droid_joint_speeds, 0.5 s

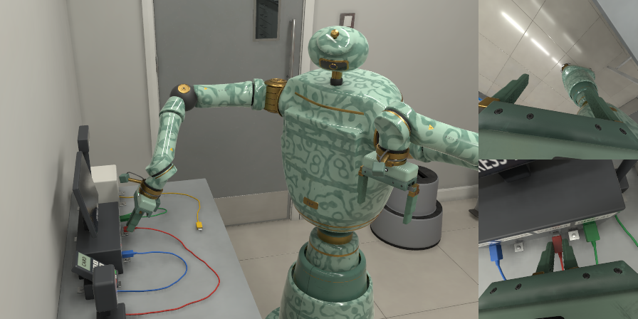R joints 103 39 -124 85 -135 65 -106, 623 -319 51, 43 -24 -87, -49 -87 0, 17. L joints 138 79 -103 125 162 -136 99, 347 358 304, 0 0 -100, 0 -100 0, 110. Torso joints 310. Camera 1269 851 886, -62 -66 -42, -73 68 1

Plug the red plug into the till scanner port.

[-0.02, -0.02, 0.01, -0.08, 0.05, -0.03, -0.06, 1.00, 0.00, -0.01, 0.00, 0.00, 0.00, 0.00, 0.00, 0.00, 0.000]
